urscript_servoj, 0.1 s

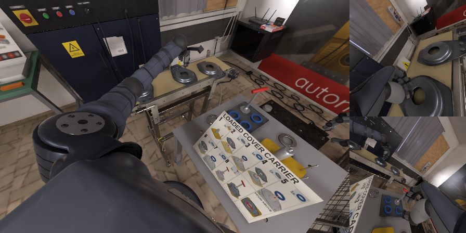R joints 36 52 -11 118 80 -71 -6, 519 -220 1094, 26 27 -93, 65 66 38, 22, tips 15 28 125, 24 65 125, 7 65 125, -10 40 66, -22 39 60. L joints 56 39 -32 67 29 -70 30, 719 435 971, 11 5 -99, -92 -38 -12, 6, tips 15 -38 124, 25 -59 126, 6 -57 126, -10 -40 66, -21 -39 59. Torso joints 697. Base. Head 38 54. Camera 107 45 1399, 46 36 -81, 62 -79 0
servoj([0.6285, 0.9099, -0.1875, 2.0549, 1.3971, -1.2376, -0.1073]) # right
rq_move(196) # right
set_thumb([0.015, 0.028, 0.125]) # right
set_index([0.024, 0.065, 0.125]) # right
set_middle([0.007, 0.065, 0.125]) # right
set_ring([-0.010, 0.040, 0.066]) # right
set_little([-0.022, 0.039, 0.060]) # right
servoj([0.9856, 0.6797, -0.5513, 1.1654, 0.5007, -1.2209, 0.5289]) # left
rq_move(240) # left
set_thumb([0.015, -0.038, 0.124]) # left
set_index([0.025, -0.059, 0.126]) # left
set_middle([0.006, -0.057, 0.126]) # left
set_ring([-0.010, -0.040, 0.066]) # left
set_little([-0.021, -0.039, 0.059]) # left
set_torso([0.697])
set_base([0.000, 0.000, 0.0000])
set_head([0.6640, 0.9416])

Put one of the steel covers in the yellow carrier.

servoj([0.6253, 0.9111, -0.1857, 2.0567, 1.3975, -1.2367, -0.1072]) # right
rq_move(197) # right
set_thumb([0.015, 0.028, 0.124]) # right
set_index([0.024, 0.066, 0.125]) # right
set_ring([-0.010, 0.040, 0.067]) # right
set_little([-0.022, 0.039, 0.059]) # right
servoj([0.9585, 0.7167, -0.5358, 1.2159, 0.5610, -1.2195, 0.4689]) # left
rq_move(238) # left
set_thumb([0.015, -0.036, 0.124]) # left
set_index([0.024, -0.057, 0.126]) # left
set_middle([0.006, -0.058, 0.125]) # left
set_little([-0.021, -0.039, 0.060]) # left
set_base([0.000, 0.000, 0.0005])
